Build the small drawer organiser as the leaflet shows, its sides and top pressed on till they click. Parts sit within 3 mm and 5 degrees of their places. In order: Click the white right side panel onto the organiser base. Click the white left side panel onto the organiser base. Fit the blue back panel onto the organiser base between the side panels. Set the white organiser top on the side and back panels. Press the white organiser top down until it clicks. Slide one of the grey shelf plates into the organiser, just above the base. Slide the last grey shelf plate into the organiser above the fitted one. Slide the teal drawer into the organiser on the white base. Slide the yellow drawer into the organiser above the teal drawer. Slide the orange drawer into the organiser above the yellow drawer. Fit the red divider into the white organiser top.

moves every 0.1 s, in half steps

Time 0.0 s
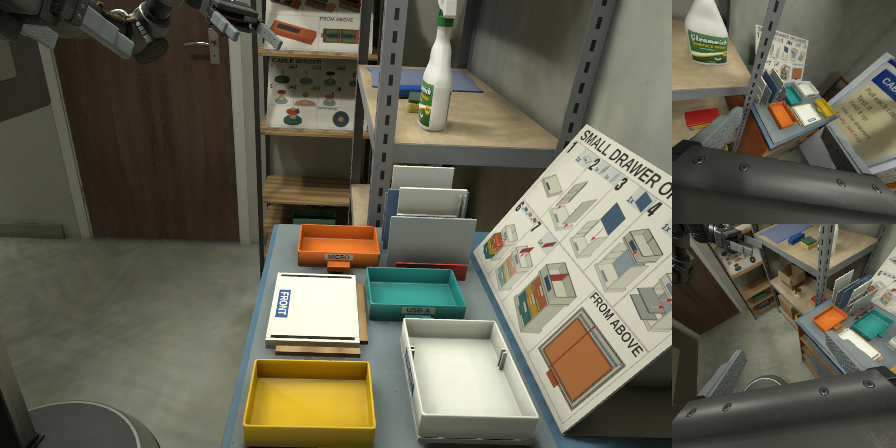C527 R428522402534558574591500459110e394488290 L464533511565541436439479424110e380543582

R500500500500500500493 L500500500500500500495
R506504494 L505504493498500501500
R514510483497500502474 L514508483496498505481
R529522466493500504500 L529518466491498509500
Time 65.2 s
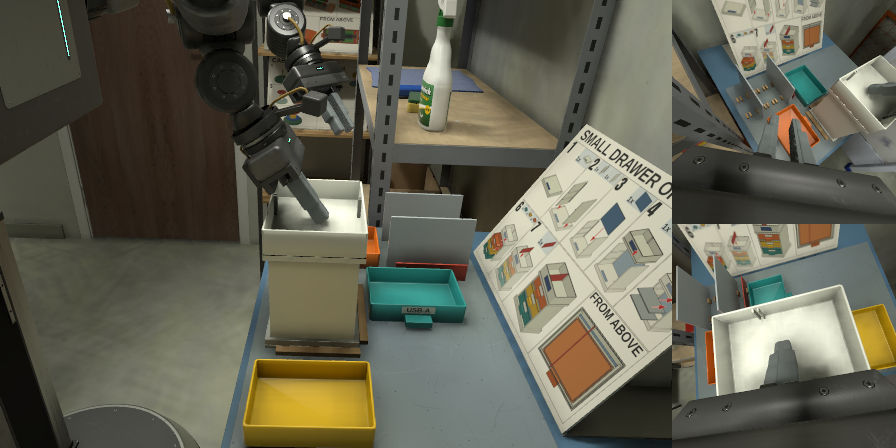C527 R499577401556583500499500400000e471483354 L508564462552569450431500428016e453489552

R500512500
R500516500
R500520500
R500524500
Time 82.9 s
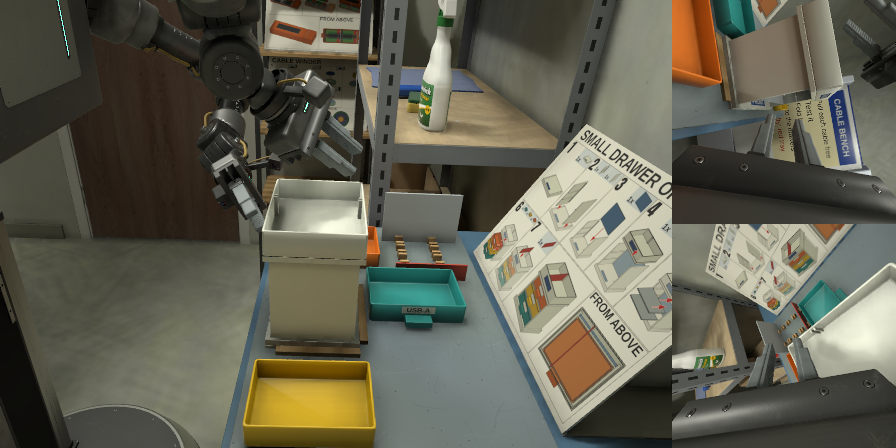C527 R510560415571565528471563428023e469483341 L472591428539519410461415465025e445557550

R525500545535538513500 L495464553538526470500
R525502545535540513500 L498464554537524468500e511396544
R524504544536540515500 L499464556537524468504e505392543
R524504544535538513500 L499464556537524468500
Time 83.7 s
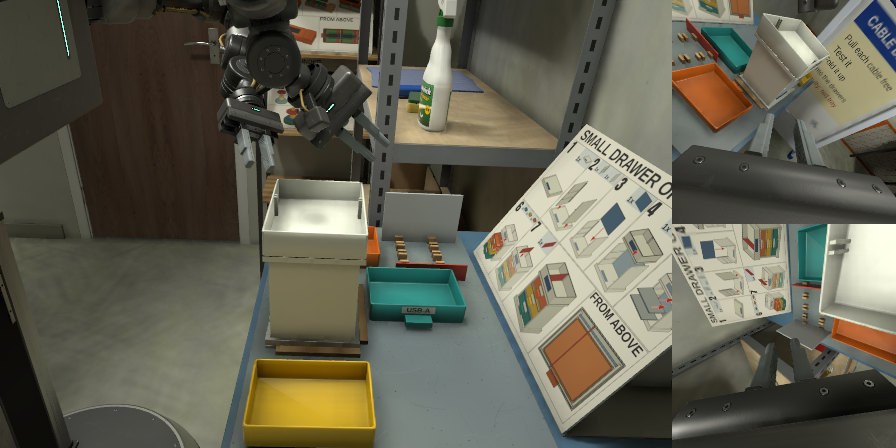C527 R521562433572566521434575492020e474490362 L471576451526551418418467453029e444517566

R524512535536538507500 L502466554537522472500
R522514531535538506500 L503470546532518475500
R522516531535540506500 L503476539527514478500
R522518531537538505500 L504484528520510487500
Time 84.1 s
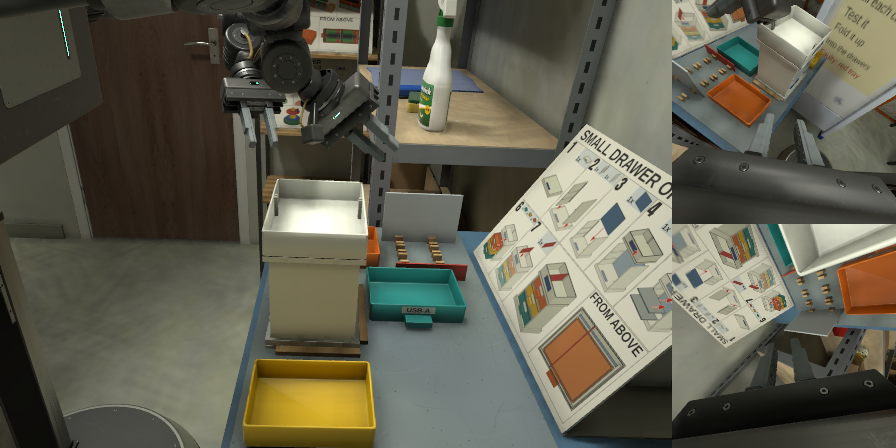C527 R525565440575565517434569529020e475496371 L471570461527564428409494460029e440504569

R523520529537538505500 L503488517514508492500e498468497
R522520527536538503500 L501496506507504496500e501480497
R522518527536538503500 L500498500
R520520528536540503500
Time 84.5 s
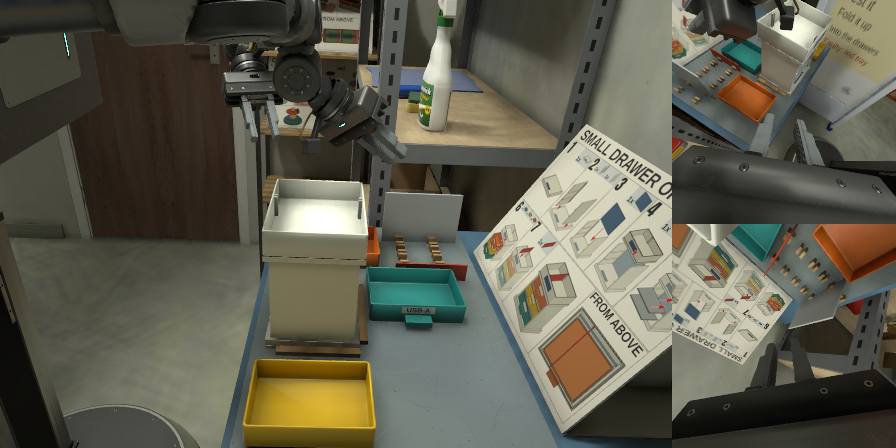C527 R530569446577563513445555563020e476505378 L472569463527567431407500463029e439500569

R520520528536540503500
R520520528536538503500
R522520527537538505500e490530540 L500500500
R520520528537538505500
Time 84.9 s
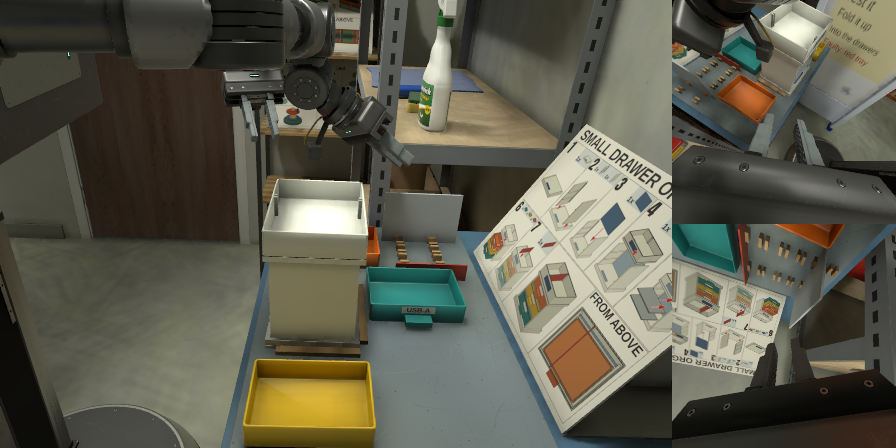C527 R535573451578563507466533588020e475513387 L472569463527567431407500463029e439500569

R519518526534538504500
R518518524531536503500
R517516523529532502500
R512514518523526501500
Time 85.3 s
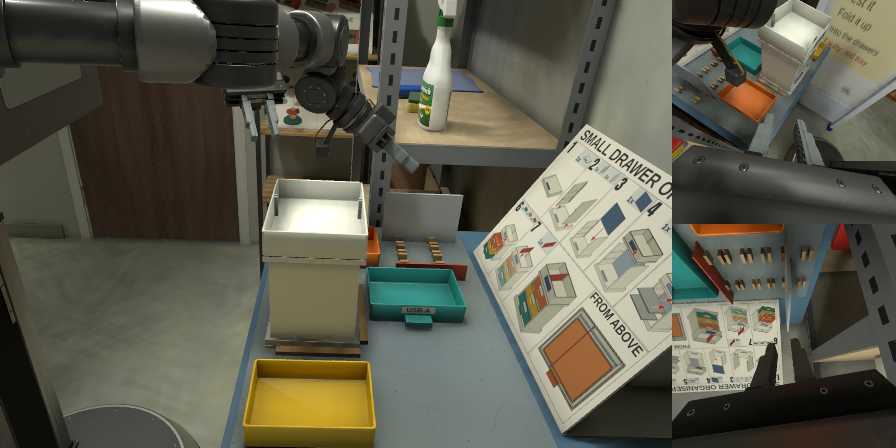C527 R538577456577564502487513598020e472519396 L472569463527567431407500463029e439500569

R510514513519518501500e492530514
R514520508512512500500e496528509
R517528502507508501500
R517530502
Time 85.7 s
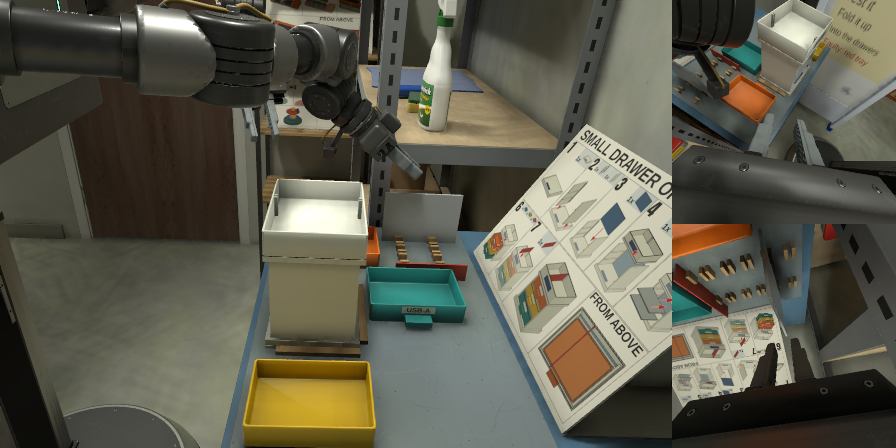C527 R541581459577564499500501600020e470524399 L472569463527567431407500463029e439500569

R514530501
R510518501
hold
hold
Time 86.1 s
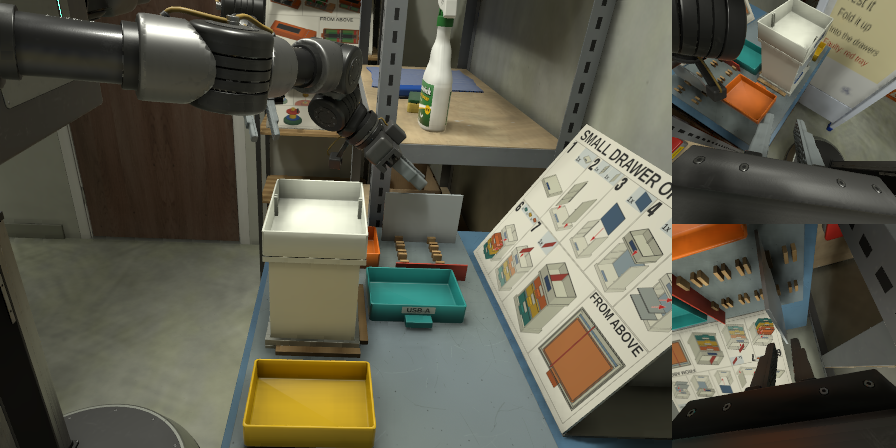C527 R544586459576564499501500600020e469527400 L472569463527567431407500463029e439500569

hold
hold
R506512499
R513524499502500499500
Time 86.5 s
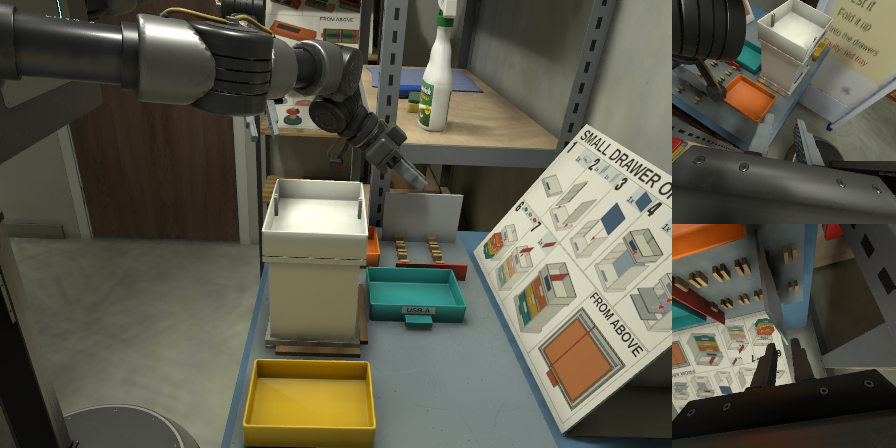C527 R545587459577564499501500600020e469527400 L472569463527567431407500463029e439500569

R520538498
R522540499
R516530500 L500500500
R509518500
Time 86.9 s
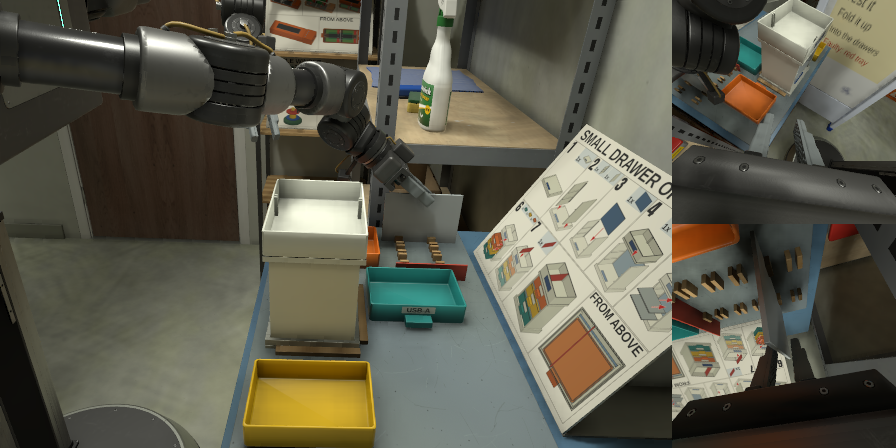C527 R549594459577564500501500600020e467531403 L472569463527567431407500463029e439500569

hold
hold
hold
R500500500500500500480
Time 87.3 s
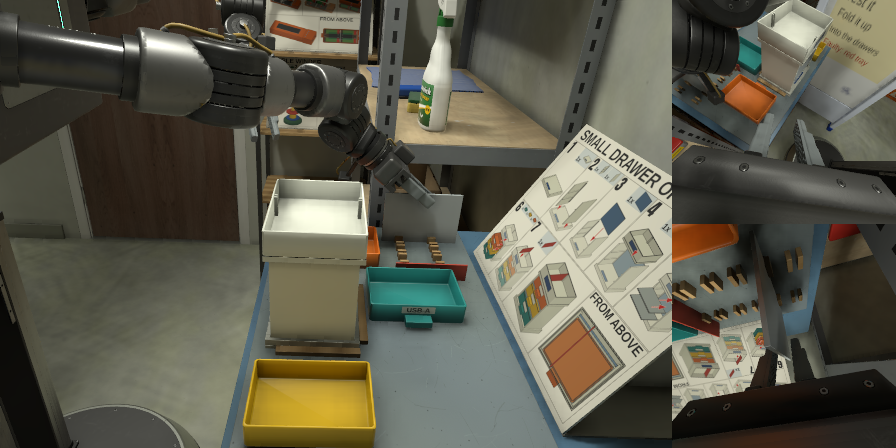C527 R549595459577564500501500600020e467532403 L472569463527567431407500463029e439500569

hold
hold
hold
hold
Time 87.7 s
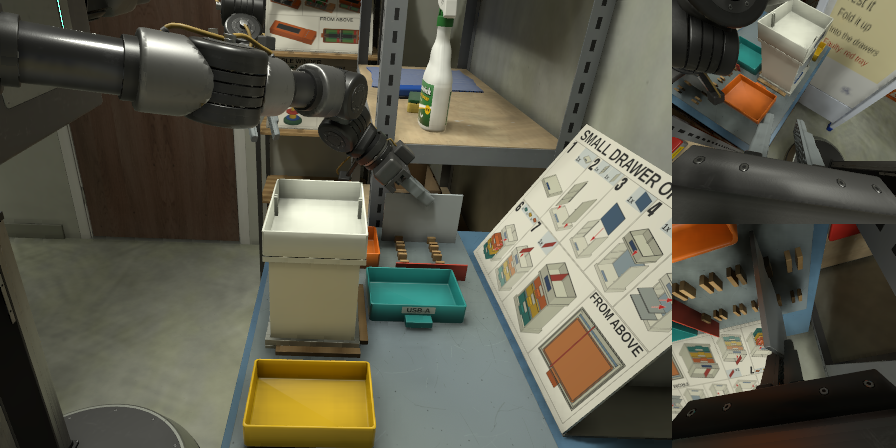C527 R549595459577564500501500600003e467532404 L472569463527567431407500463029e439500569

hold
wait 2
R500486500
R500470500
R496450500500496500500
